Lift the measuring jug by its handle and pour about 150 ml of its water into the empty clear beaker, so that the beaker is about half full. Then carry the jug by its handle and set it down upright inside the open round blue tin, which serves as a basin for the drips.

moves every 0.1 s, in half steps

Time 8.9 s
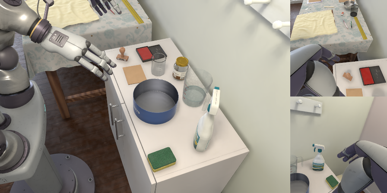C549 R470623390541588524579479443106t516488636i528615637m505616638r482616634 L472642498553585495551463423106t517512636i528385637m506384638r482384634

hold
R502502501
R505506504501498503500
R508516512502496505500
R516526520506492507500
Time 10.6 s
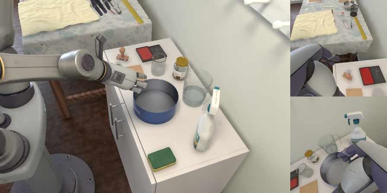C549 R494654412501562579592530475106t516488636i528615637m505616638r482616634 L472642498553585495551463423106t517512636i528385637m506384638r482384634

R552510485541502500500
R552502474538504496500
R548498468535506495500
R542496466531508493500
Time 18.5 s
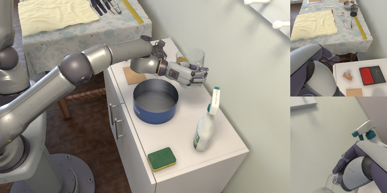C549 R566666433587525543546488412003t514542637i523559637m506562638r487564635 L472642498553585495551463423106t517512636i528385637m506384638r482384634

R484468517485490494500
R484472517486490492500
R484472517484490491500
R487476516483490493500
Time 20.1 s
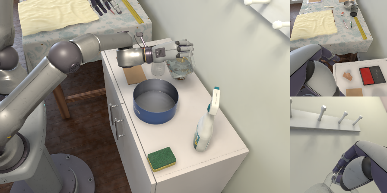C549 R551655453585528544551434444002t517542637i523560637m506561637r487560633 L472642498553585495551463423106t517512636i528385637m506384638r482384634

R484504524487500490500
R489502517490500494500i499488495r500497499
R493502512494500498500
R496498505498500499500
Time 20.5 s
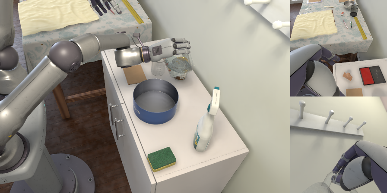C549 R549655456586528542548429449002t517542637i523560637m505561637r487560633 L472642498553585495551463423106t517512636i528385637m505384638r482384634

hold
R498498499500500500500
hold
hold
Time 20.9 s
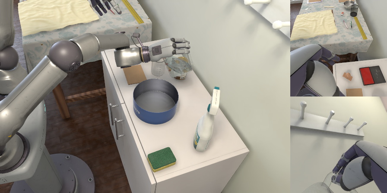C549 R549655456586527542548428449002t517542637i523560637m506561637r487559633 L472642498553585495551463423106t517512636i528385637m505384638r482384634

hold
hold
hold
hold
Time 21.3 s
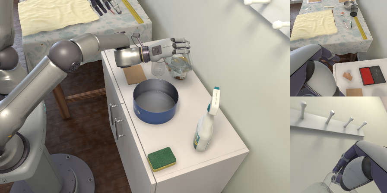C549 R549655456586527542548428449002t517542637i523560637m505561637r487559633 L472642498553585495551463423106t517512636i528385637m506384638r482384634

hold
hold
R499500502498500499500
R498502504496500498500
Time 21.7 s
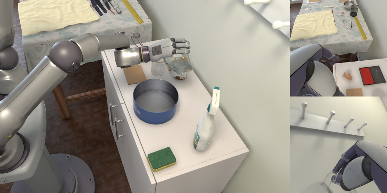C549 R549656456587528542547427450002t517542637i523560637m506561637r487559633 L472642498553585495551463423106t517512636i528385637m505384638r482384634

R495504507494500498500
R492504508493498497500t506529487r500498499
R491506511489498495500
R488506512485498494500
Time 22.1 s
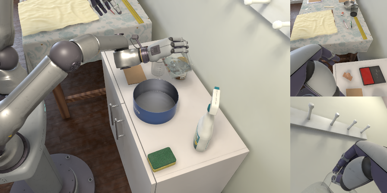C549 R548657458587528541545422456002t517542637i523560637m505561637r487559633 L472642498553585495551463423106t517512636i528385637m506384638r482384634

R488504514483500493500
R490498513484500491500
R492496514485500489500
R491496511487500490500r500499500
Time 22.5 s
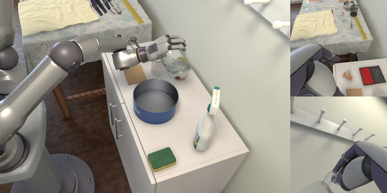C549 R546657461589527537540415466002t518542637i523561637m505561637r488558633 L472642498553585495551463423106t517512636i528385637m505384638r482384634

R491498511488500493500
R494498510490500494500
R494500508490500494500t504528487r500498499
R495500507492498494500
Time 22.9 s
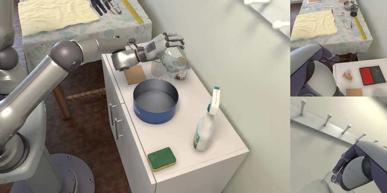C549 R544657463590525535535410473002t518543636i523561637m505561637r488558632 L472642498553585495551463423106t517512636i528385637m506384638r482384634

R496500505493500495500
R496500505493500495500
R496498505495500496500
R497498503494500498500
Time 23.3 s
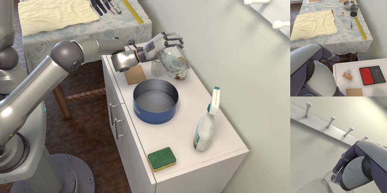C549 R543657464591524534532408478002t519543636i523561637m506560637r488557632 L472642498553585495551463423106t517512636i528385637m505384638r482384634

R498498506494500498500
R498498506495500496500
R496498505497500497500
R497498503496500498500
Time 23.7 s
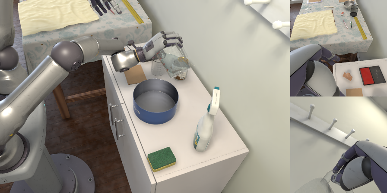C549 R543657465591523533530407481001t519543636i523561637m505560637r488557632 L472642498553585495551463423106t517512636i528385637m505384638r482384634

R496498505494500498500t502527487i499486494
R496498505495500496500
R496498505495500496500
R498498506495500496500
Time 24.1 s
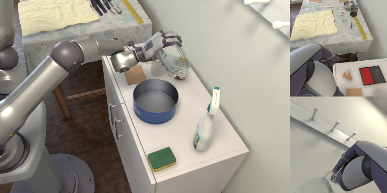C549 R542657466592522532528405484001t519543636i523562637m506560637r488557632 L472642498553585495551463423106t517512636i528385637m505384638r482384634

R496498505494500498500
R496498505494500498500
R496498505495500496500t501527488
R497498507495500496500
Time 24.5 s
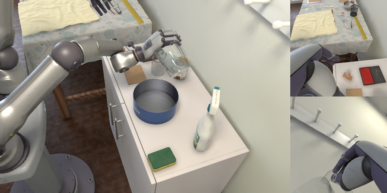C549 R541657467593521531526404488001t519544636i523562637m506560637r488556632 L472642498553585495551463423106t517512636i528385637m506384638r482384634

R495498507494500498500
R496498505494500498500
R496498505495500496500t500527488
R496498505495500496500
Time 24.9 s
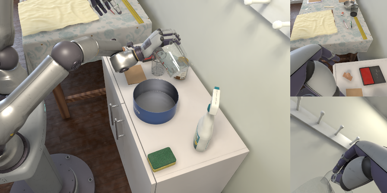C549 R541657469593520530523403492001t519543636i523562637m505560637r488556632 L472642498553585495551463423106t517512636i528385637m506384638r482384634

R496498505495500496500
R498496504494500498500
R498498504
hold
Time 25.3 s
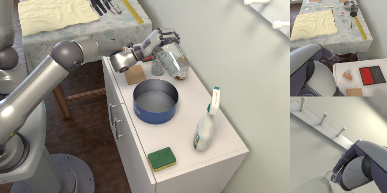C549 R540657469593520530522403495001t519543636i523562637m506560637r488556632 L472642498553585495551463423106t517512636i528385637m505384638r482384634

Rt499526488
hold
hold
hold
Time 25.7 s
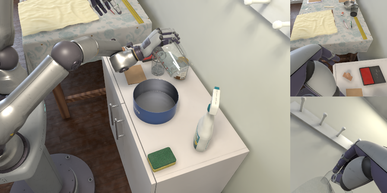C549 R540657469593520530522403495001t518544636i523562637m506560637r488556632 L472642498553585495551463423106t517512636i528385637m505384638r482384634

hold
hold
hold
hold
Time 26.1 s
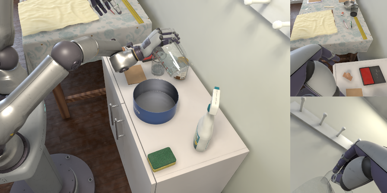C549 R540657469593520530522403495001t518544636i523562637m506560637r488556632 L472642498553585495551463423106t517512636i528385637m506384638r482384634

R500498500499500497500
R500498500497500497500t498526488m500494497
R500500500495500496500
R500500500495500496500
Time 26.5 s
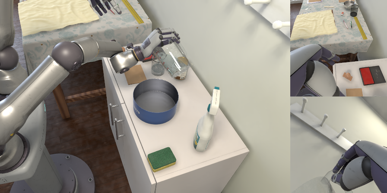C549 R540657469594518529520402497001t518544636i523562637m506561637r488556632 L472642498553585495551463423106t517512636i528385637m505384638r482384634

R500500500494502498500
R500500500495502496500
R500500500495500496500
hold
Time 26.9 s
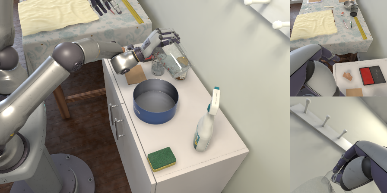C549 R540657469594517528517402500001t518544636i523562637m505561637r488556632 L472642498553585495551463423106t517512636i528385637m506384638r482384634

R498498499498500499500
hold
R500498500
Rt497526488i499485494
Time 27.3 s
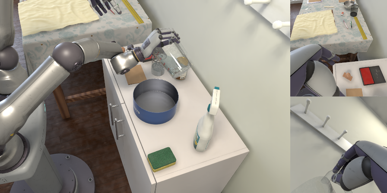C549 R540657469595517528517401501001t518544636i523562637m505561637r488556632 L472642498553585495551463423106t517512636i528385637m505384638r482384634

hold
hold
hold
hold
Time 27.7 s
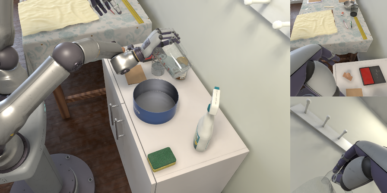C549 R540657469595517528517401501001t518544636i523562638m506561637r488556632 L472642498553585495551463423106t517512636i528385637m505384638r482384634

hold
hold
hold
hold
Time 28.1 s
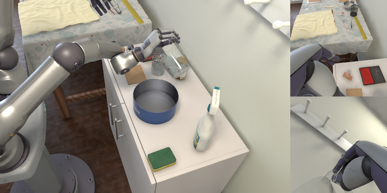C549 R540657469595517528517401501001t518544636i523562638m506561637r488556632 L472642498553585495551463423106t517512636i528385637m506384638r482384634

R502498496502500501500
R503496493507502503500
R507494488512502507500
R511492485517500511500t497525489
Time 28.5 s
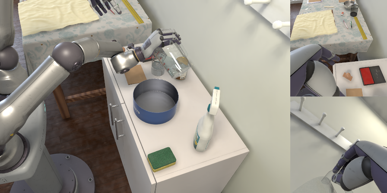C549 R541656467594518529521402494001t517544636i523562638m506561637r488557632 L472642498553585495551463423106t517512636i528385637m506384638r482384634

R513490479520500515500
R513490479522502516500
R514492478524502516500
R514492478524502516500
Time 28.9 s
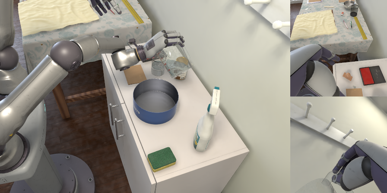C549 R544655463592524532532408477001t517543636i523561637m506561637r488557632 L472642498553585495551463423106t517512636i528385637m506384638r482384634

R512490477524502514500
R511490474524502514500
R509488469526504515500
R505488467528506516500
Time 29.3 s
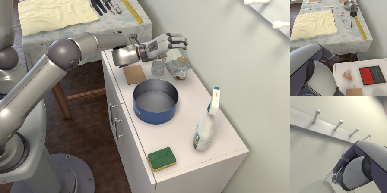C549 R546653457590527535541419459002t516543636i523560637m506561637r488558633 L472642498553585495551463423106t517512636i528385637m506384638r482384634

R501490466528506516500
R502488464529506514500i499488495r500497499
R502488464529506514500
R500488463528506516500
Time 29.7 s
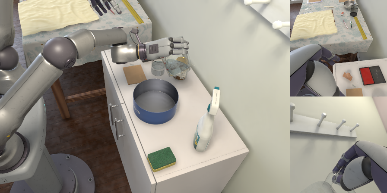C549 R547651449588529537547434441002t515543636i523560637m505562637r487559633 L472642498553585495551463423106t517512636i528385637m505384638r482384634

R498488462530506517500
R499490461532508516500
R495496459532508516500m500493497r500495498
R490500457532508516500
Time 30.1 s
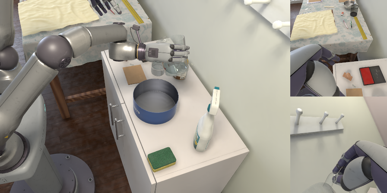C549 R546650441587530540549456425002t515543636i523560637m506562637r487560633 L472642498553585495551463423106t517512636i528385637m505384638r482384634

R485504453531508515500
R479510450531510515500
R470520446531510513500
R462530445531510513500t501526489r500494497
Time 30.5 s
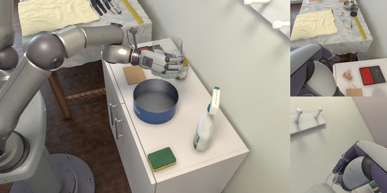C549 R540653430587529541547480414002t515543636i523560637m505562638r487560633 L472642498553585495551463423106t517512636i528385637m505384638r482384634

R458536446530512512500
R456538449527512509500
R458536455523510507500
R464530461520510508500
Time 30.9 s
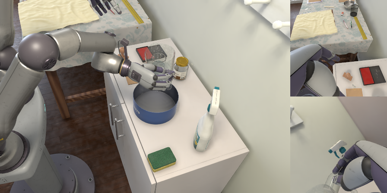C549 R531661419588526539540499409002t514542636i523560637m505562638r487561633 L472642498553585495551463423106t517512636i528385637m505384638r482384634

R473524471517508507500t503526489i499490496
R480520476513506505500
R485512483509504504500
R489506489507502503500
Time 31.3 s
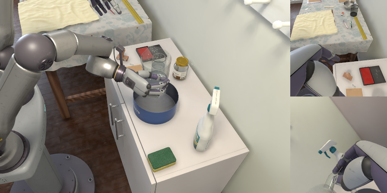C549 R527665414589526537537508407002t514542636i523560637m506562638r487561633 L472642498553585495551463423106t517512636i528385637m505384638r482384634

R495504496
hold
R500500500
hold
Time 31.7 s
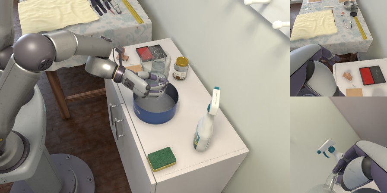C549 R526665414589526537537509407002t514542636i523560637m506562638r487561633 L472642498553585495551463423106t517512636i528385637m505384638r482384634

R500498500504500502500t504526489r501493496
hold
hold
hold
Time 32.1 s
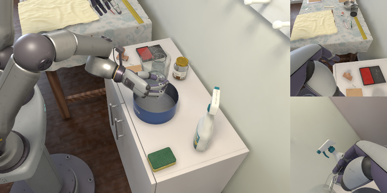C549 R526665414589526538536510407002t514542636i523560637m505562638r487561632 L472642498553585495551463423106t517512636i528385637m506384638r482384634

hold
hold
Rt505526489r500494497
hold
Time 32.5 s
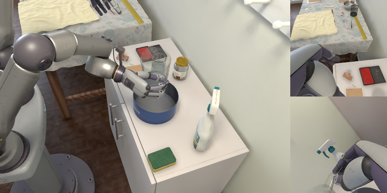C549 R526665414589526538537509407002t515542636i523560637m506562638r487561632 L472642498553585495551463423106t517512636i528385637m505384638r482384634

hold
hold
hold
R500506500499502502500t506526489i499491496
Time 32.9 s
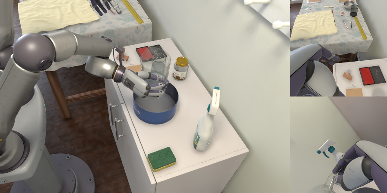C549 R526665414589526538536509407002t514542636i523560637m505562638r487561632 L472642498553585495551463423106t517512636i528385637m506384638r482384634

R501512498497502503500
R501522498492504503500
R499532497490506504500
R500544500489506506500
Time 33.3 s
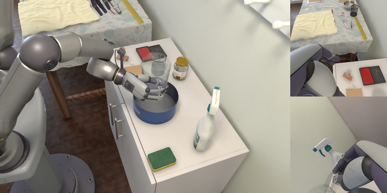C549 R526672413589532532533503406002t515542636i523560637m505562638r487561632 L472642498553585495551463423106t517512636i528385637m505384638r482384634

R500552500491506505500
R499556502495504502500t507526489
R498556504
R498548506
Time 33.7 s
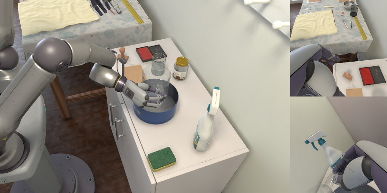C549 R526683414589534529531499405002t515543636i523560637m506562638r487561632 L472642498553585495551463423106t517512636i528385637m506384638r482384634

R498538506
R498528504
R498522504499500502500
R499516502496500500500
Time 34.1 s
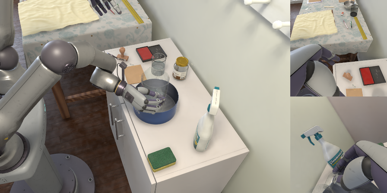C549 R526690415589535528531498405002t515543636i523560637m506562637r487561632 L472642498553585495551463423106t517512636i528385637m505384638r482384634

R500514500492500499500
R501512498492500499500
R501508498494500498500
R501506498496500498500
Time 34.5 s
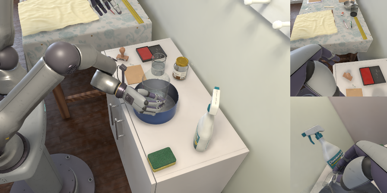C549 R526693414590535526531492405002t516543636i523561637m506562637r487559631 L472642498553585495551463423106t517512636i528385637m506384638r482384634

hold
hold
hold
R500500500500500500500t503513495i500494498m500496498r500498499
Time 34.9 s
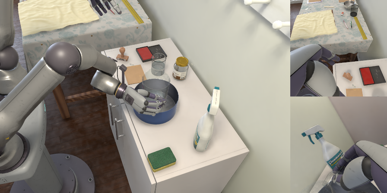C549 R526693414590535526531492405002t517543636i523561637m506562637r487559631 L472642498553585495551463423106t517512636i528385637m505384638r482384634

Rt501500500i500501500m500499500r500499500
Rt500499500m500501500r500501500
Rt500499500i500502500m500502500r500502500
Rt500499500i500502500m500503500r500503500
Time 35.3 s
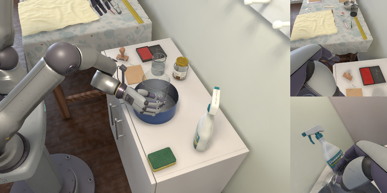C549 R526693414590535526531491405006t516541637i523563637m505564637r487560631 L472642498553585495551463423106t517512636i528385637m505384638r482384634

Rt500498500i500503500m500503500r500503500
Rt500490499i501509500m500508500r499510501
Rt500489500m500508500r499511502
Rt500492500
